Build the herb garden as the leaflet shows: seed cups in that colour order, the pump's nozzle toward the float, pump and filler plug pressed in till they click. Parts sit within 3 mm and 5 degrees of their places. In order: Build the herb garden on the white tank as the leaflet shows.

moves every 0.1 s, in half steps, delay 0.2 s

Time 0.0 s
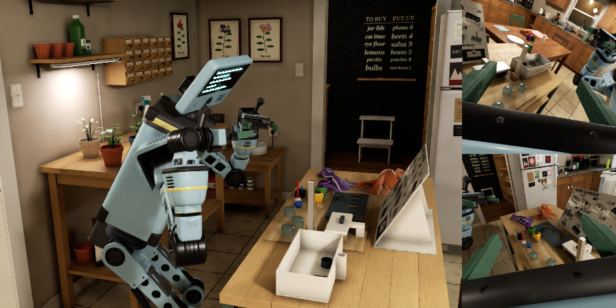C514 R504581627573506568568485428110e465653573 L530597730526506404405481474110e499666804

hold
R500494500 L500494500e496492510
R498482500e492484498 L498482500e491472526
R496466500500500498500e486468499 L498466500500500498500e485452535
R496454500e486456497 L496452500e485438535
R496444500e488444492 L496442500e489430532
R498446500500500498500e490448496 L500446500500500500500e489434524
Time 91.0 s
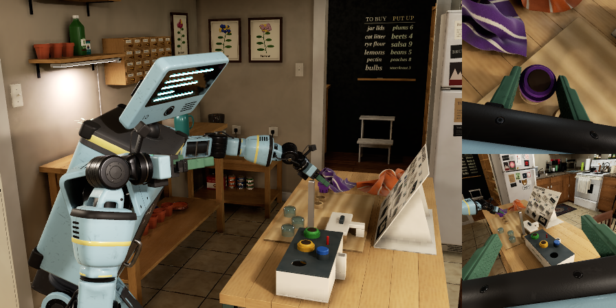C514 R477574522578506562562485423110e425645470 L597662750573565519525500403049e481615732

L500454498
L500470500
hold
hold
L500500500
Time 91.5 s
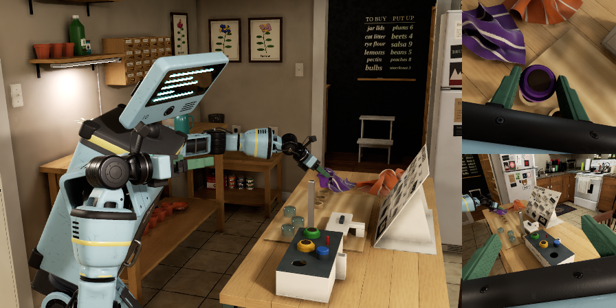C514 R477574522578506562562485423110e425645470 L597652749573566519525500403048e480611733

L498498494
L485490469500506500500
L470482437500510500500
L459478417500512502500
L455476408500514502500e463484523
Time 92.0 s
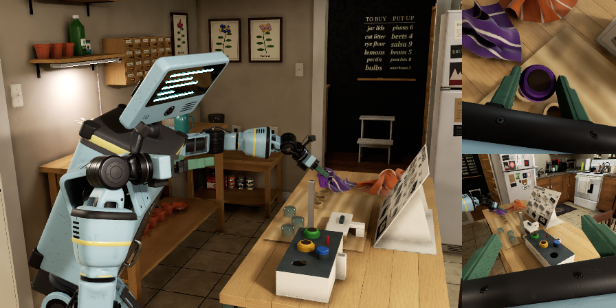C514 R478574522578506562562485423110e425645470 L595650745574565517522500403048e478611735

L455474406500516500500e465480521
L455476406498516500500e471486517
L453476406498516502500
L455474406500516502500
L454474404500516500500
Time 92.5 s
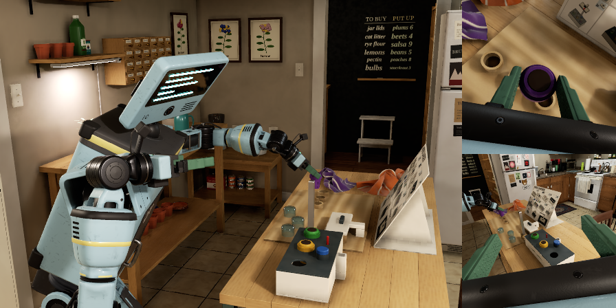C514 R477574522578506562562485423110e425645470 L584644722575565508511501401048e469607741

L454474404498516500500
L454476404498516500500
L456478402500514500500
L458482401500514502500
L460482401500516502500e526492487
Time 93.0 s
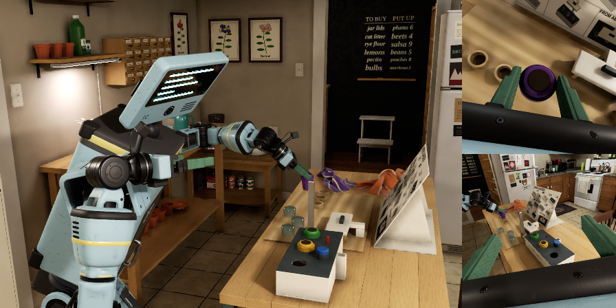C514 R477574522578506562562485423110e426645470 L569637693576565496494500400048e467606742

L462484401500516500500e529492485
L462488399500516500500e537498477
L464492397500516500500e543500472
L466494397498514500500e549500466
L466498397498514500500e553504460
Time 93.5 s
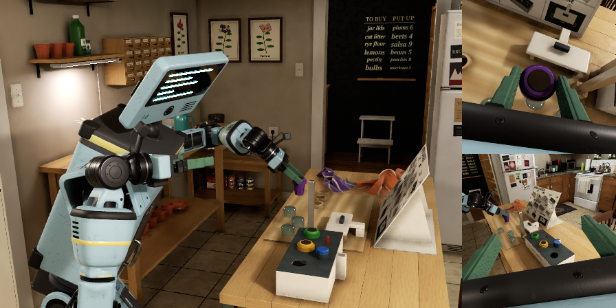C514 R477573522578506562562485423110e426645470 L558632665574566485480501402048e474605738

L468494397500516500500e554502456
L470500395500516502500e560502446
L470500395500516500500e560502438
L470500395500514500500e558500434
L470500397500514500500e555500428
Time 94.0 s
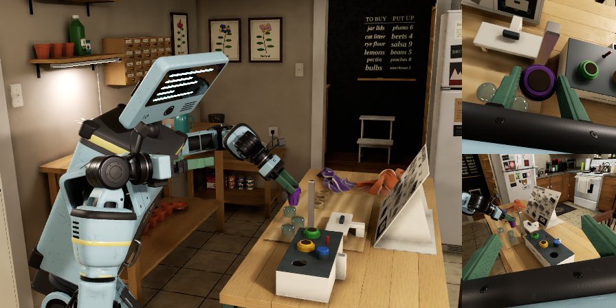C514 R477574522578506562562485423110e425645470 L550632637571566475466500406048e489606726

L470500397500516500500e551502424
L468500395498516500500e547500418
L470498395498514500500e543498416
L472502397500516500500e537500413
L476506397500516500500e531502413
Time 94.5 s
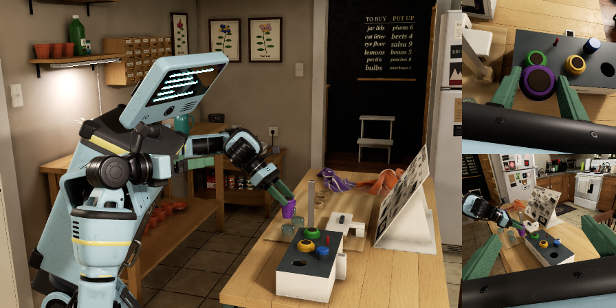C514 R477574522578506562562485423110e426645469 L541632608566566465453500412048e504606706

L482508395500516500500e525504411
L490512394500514500500e521508409
L498518396498514500500e515510415
L508524400498516500500e507514422
L519524409500514498500e503514430
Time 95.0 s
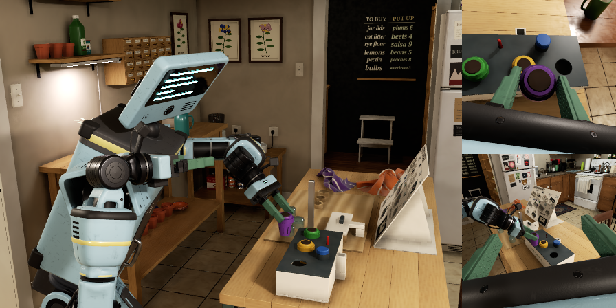C514 R478574522578506562562485423110e425645470 L536634579560567456441500419048e512606681

L523526427500512498500e500514444
L522526447498510500500e499514462
L515510471
L506504494
hold
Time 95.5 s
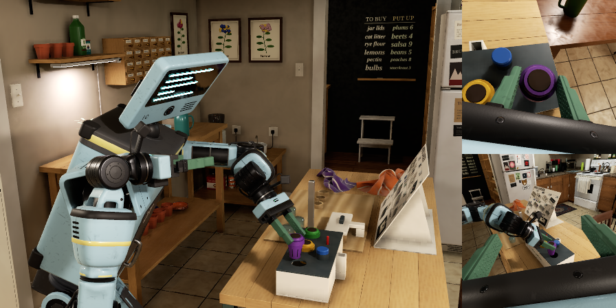C514 R477574521578506562562485423110e425645470 L541641558555566449433499426048e513610663

hold
hold
hold
L506508496
L512516490498500498500
L508518492
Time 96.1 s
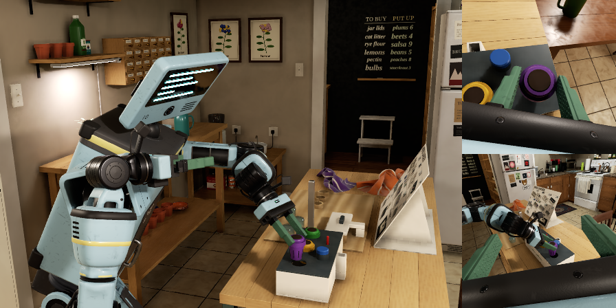C514 R477574522578506562562485423110e426645470 L542641558555566449433499426048e513610663

L502520498
L500526500
L500534502
L500536500
L500536500
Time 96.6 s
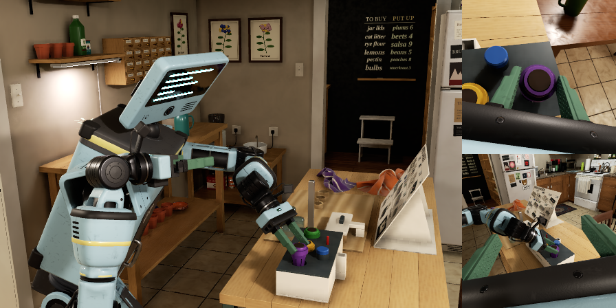C514 R477574522578506562562485423110e426645470 L543647556556565448433499426048e513614662

L500528500
L500520500
L500508500
hold
hold
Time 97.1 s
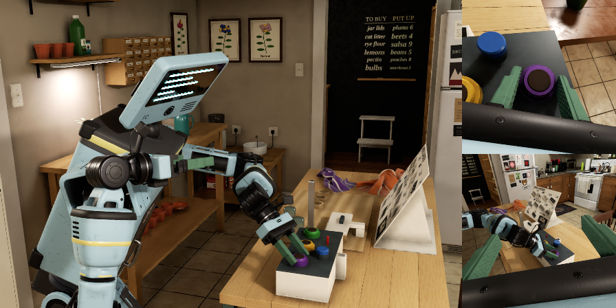C514 R477574522578506562562485423110e426645470 L543654556556565448433499426048e512619662

L500504500500500500516
hold
hold
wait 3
L496472504
L494444512e506462510
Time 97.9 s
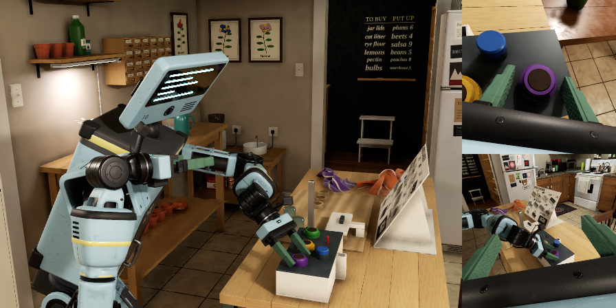C514 R477574522578506562562485423110e426645470 L543655556556565448433499426064e512619662

L495444538502492502500
L498464568502484502504
L503488592502482502500
L506504604502482502500e495500580
L506514608502480502500e489504584
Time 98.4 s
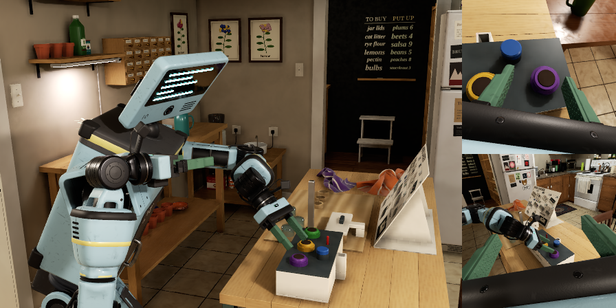C514 R477574521578506562562485423110e426645470 L542645565559565452437500422068e513613668

L506516608502480502500e485504583
L506516608502480502500e479506587
L506516608502480502500e475504583
L506514608500482502500e469502581
L504516608502482502500e463506583
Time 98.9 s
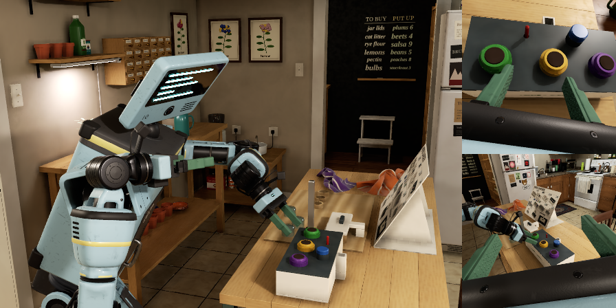C514 R477574522578506562562485423110e426645470 L543647591565567463451500413068e509614691

L504514608502480502500e459502578
L504514608502480502500e455498576
L504516608502480504500e451498576
L504514608500480504500e445496572
L504512608500480502500e440494568
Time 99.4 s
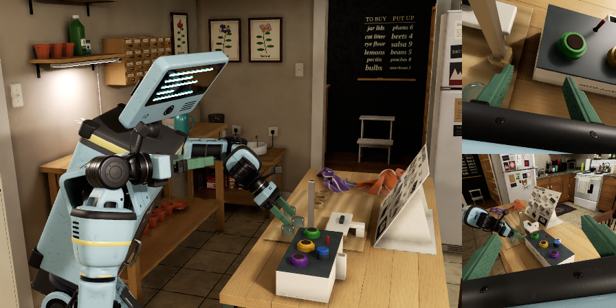C514 R477574522578506562562485423110e426645470 L545651624569568477469500405068e499615713

L502514608502482502500e438492562
L502516606502482502500e434490562
L502514608500480502500
L502514608500480502500
L504514608500480502500
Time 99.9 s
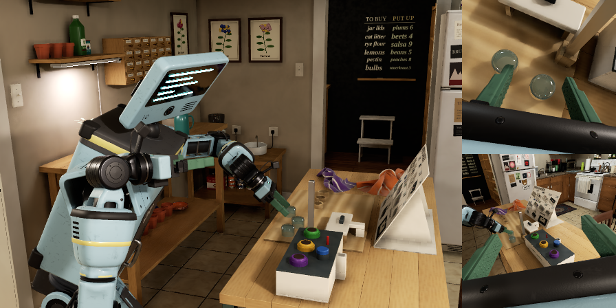C514 R477574522578506562562485423110e426645470 L546655654571570491487500401068e482613732

L504514606500480502500
L502514604502482502500
L501512594502484502500
L501510576500486502500
L502506544
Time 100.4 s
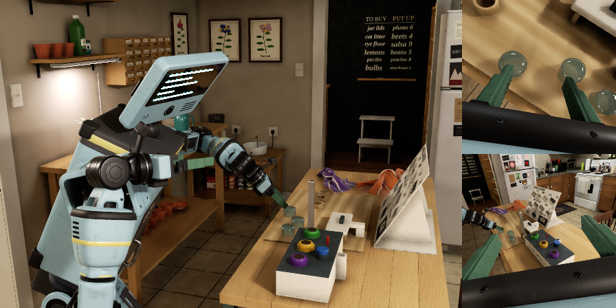C514 R477574522578506562562485423110e426645470 L546659684570571504505500400068e463610743

L501502514
hold
hold
L512514492500498500500
L526528487
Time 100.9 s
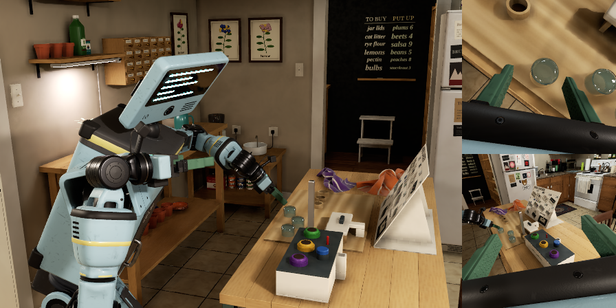C514 R477574522578506562562485423110e426645470 L546660694569572508511500401068e457609746

L530538489e535510485
L526538493
L520528497
L512522500
L506512502
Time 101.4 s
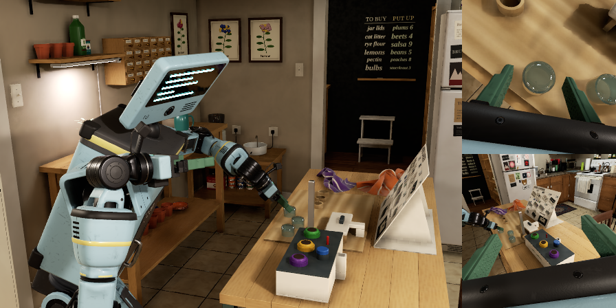C514 R478574522578506562562485423110e426645469 L552667692569572509512500401068e464611743

hold
hold
L500500498500500500477
hold
hold
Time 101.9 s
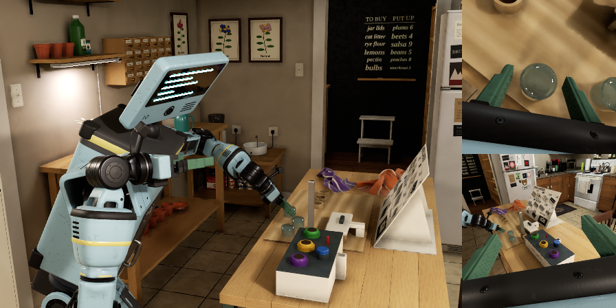C514 R477574522578506562562485423110e426645469 L554671692569572509512500401068e465613742

hold
L500500500500500500496
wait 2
L500486500
L500470500
L500460502
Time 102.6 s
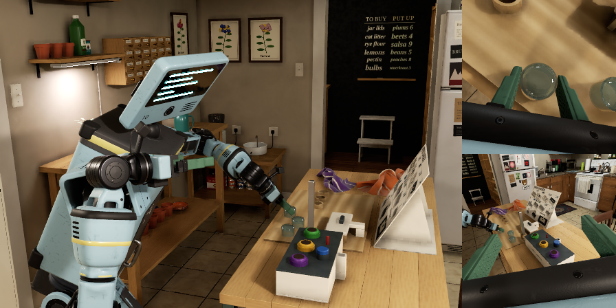C514 R477574522578506562562485423110e426645469 L554670692569572509512500401047e465613742

L500460500
L500474500
hold
hold
hold
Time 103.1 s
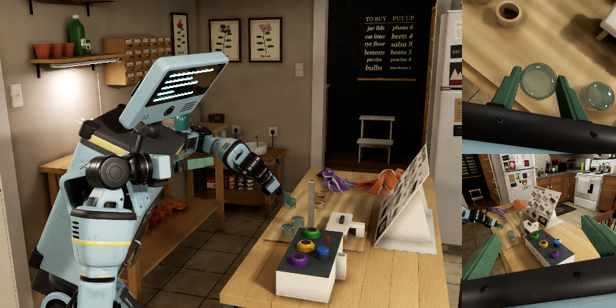C514 R477574522578506562562485423110e426645469 L554662692569572509512500401047e464610743

L495482470500506500500
L492464436500512500500
L489456418500516502500
L487456410500518502500e541492478
L489456406500520500500e545490476
L489460404500520500500e551490470
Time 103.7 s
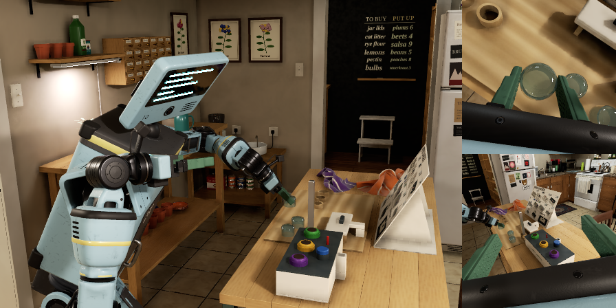C514 R477574522578506562562485423110e426645469 L552656681569572503504500400047e469610741

L490464402498518500500
L492466400498518500500
L494476400500520500500
L498482398500520500500e562494440
L500488396500518500500e562494434
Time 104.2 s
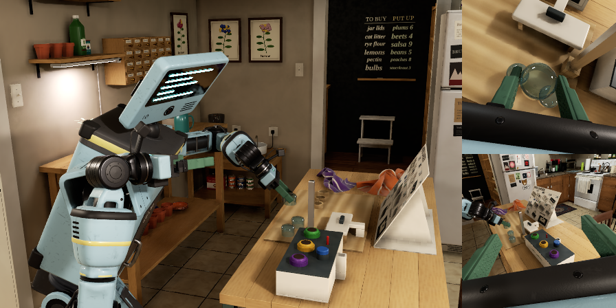C514 R477574522578506562562485423110e426645470 L549646657569572492488500401047e484608731

L502494396500518500500e557500430
L506498396498520500500e551504428
L510502398498520500500e545504428
L517506403498518500500e539504429
L523510411500516500500e534506433
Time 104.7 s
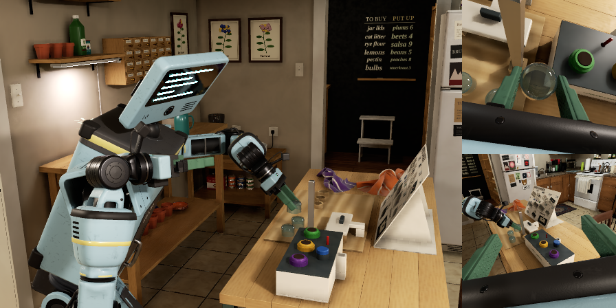C514 R477574522578506562562485423110e426645470 L550642625565573478468500405047e500608713

L530514431500514500500e524508447
L532514453498512500500
L521508477
L508502496500502498500
L500500502
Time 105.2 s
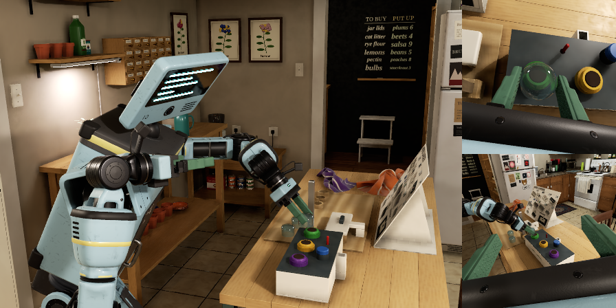C514 R477574521578506562562485423110e426645470 L556645604561573469455499411047e508610696

hold
hold
hold
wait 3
L506504498
L512506496
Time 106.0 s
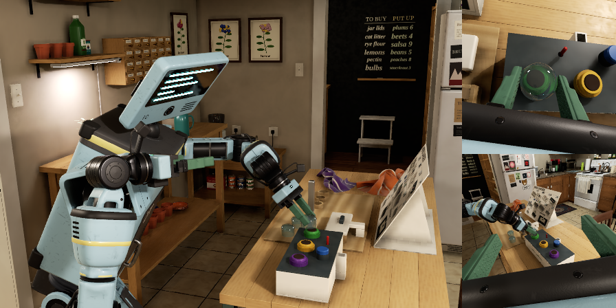C514 R477574522578506562562485423110e426645470 L557645603561572468454500411047e508610696

L512508496498500500500
L508510498
L504512500
L502514500
L500516500
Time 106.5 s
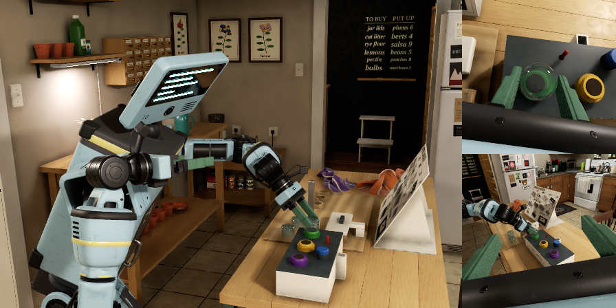C514 R477574522578506562562485423110e426645470 L559647602561572468454499411047e508611695

L500514500
L500508500
hold
hold
L500508500500500502515
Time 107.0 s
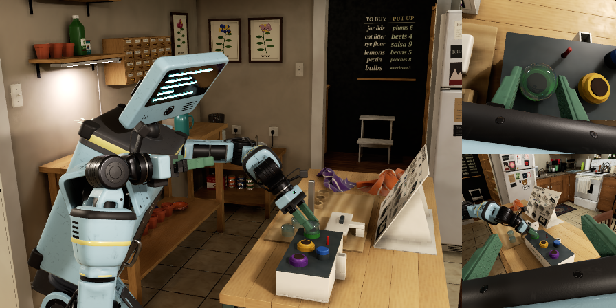C514 R477574522578506562562485423110e426645470 L560650602562572467454499411047e508613695

hold
L500504500500500500500
hold
hold
hold
hold
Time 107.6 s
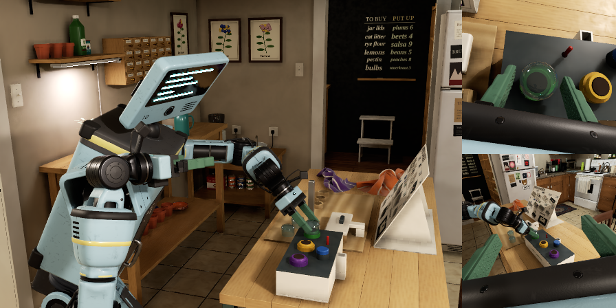C514 R478574522578506562562485423110e426645470 L560650602562572468454499411062e508613695

L498484502
L494466504
L492456504
L490456506500500500506e500470506
L479464527500494500500
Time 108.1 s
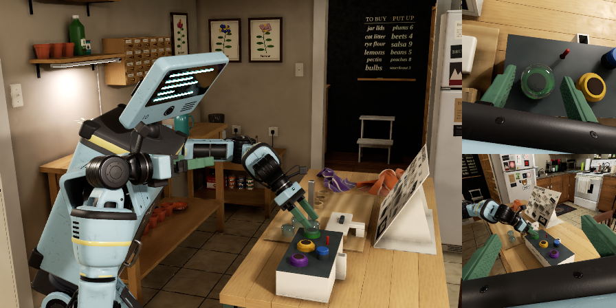C514 R477574522578506562562485423110e426645470 L559646603562572468454499411062e508612695

L466476549500490500500
L460502569500488500500
L463524581500488500500
L471536587500486500500
L479536589500486500500e452510570
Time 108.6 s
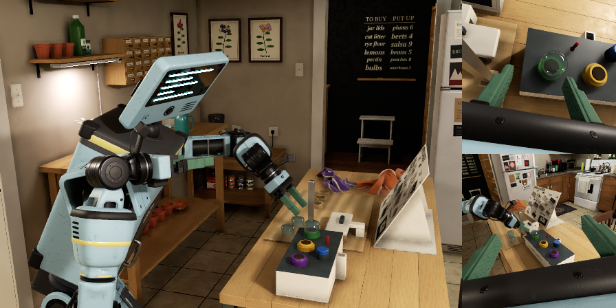C514 R477574522578506562562485423110e426645470 L551641615564571472461499408068e505608704

L483534589500488500500e448506568
L487534591502488500500e444510566
L493536592502486500500e440512564
L499534592500486498500e438506558
L505536590500488500500e440502550
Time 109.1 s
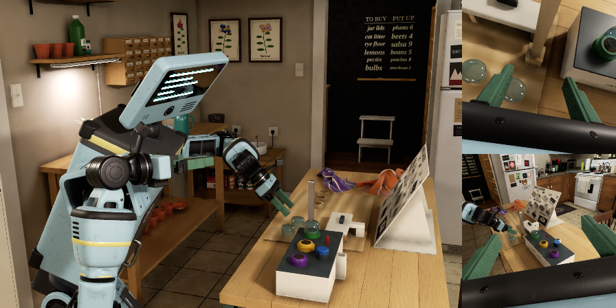C514 R477574522578506562562485423110e426645470 L546650640567571481473500404068e491611723

L511534588500488500500
L517528577500488500500
L516524563500490500500
L511512536
L504504512
